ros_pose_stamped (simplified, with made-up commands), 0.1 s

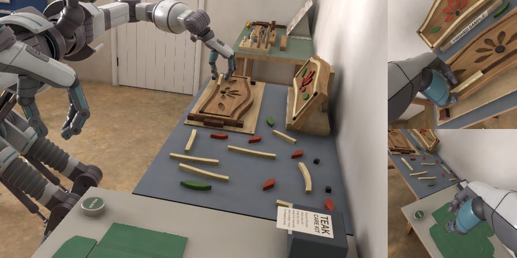R 399 -640 272, -1 1 -100, 94 35 0, 23, tips 21 36 153, 33 80 155, 9 80 154. L 664 432 58, 4 12 -99, -100 7 -3, 24, tips 21 -34 153, 34 -78 154, 9 -77 155. Camera 721 -1272 609, -9 89 -44, 99 12 6
right_pose: {position: {x: 0.3988, y: -0.6398, z: 0.2720}, orientation: {x: -0.571, y: -0.821, z: 0.000, w: 0.004}}
right_gripper: {position: 0.0231}
right_thumb: {thumb_x: 0.0214, thumb_y: 0.0363, thumb_z: 0.1534}
right_index: {index_x: 0.0333, index_y: 0.0798, index_z: 0.1549}
right_middle: {middle_x: 0.0092, middle_y: 0.0797, middle_z: 0.1543}
left_pose: {position: {x: 0.6640, y: 0.4321, z: 0.0580}, orientation: {x: -0.682, y: 0.729, z: 0.030, w: 0.053}}
left_gripper: {position: 0.0236}
left_thumb: {thumb_x: 0.0213, thumb_y: -0.0339, thumb_z: 0.1532}
left_index: {index_x: 0.0340, index_y: -0.0784, index_z: 0.1543}
left_middle: {middle_x: 0.0091, middle_y: -0.0774, middle_z: 0.1546}

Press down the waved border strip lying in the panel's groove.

right_pose: {position: {x: 0.3989, y: -0.6397, z: 0.2720}, orientation: {x: -0.571, y: -0.821, z: 0.000, w: 0.004}}
right_gripper: {position: 0.0233}
right_thumb: {thumb_x: 0.0214, thumb_y: 0.0364, thumb_z: 0.1534}
right_index: {index_x: 0.0333, index_y: 0.0804, index_z: 0.1548}
right_middle: {middle_x: 0.0092, middle_y: 0.0797, middle_z: 0.1544}
left_pose: {position: {x: 0.6646, y: 0.4322, z: 0.0710}, orientation: {x: -0.686, y: 0.726, z: 0.021, w: 0.040}}
left_gripper: {position: 0.0196}
left_thumb: {thumb_x: 0.0213, thumb_y: -0.0379, thumb_z: 0.1532}
left_index: {index_x: 0.0339, index_y: -0.0774, index_z: 0.1548}
left_middle: {middle_x: 0.0091, middle_y: -0.0780, middle_z: 0.1549}
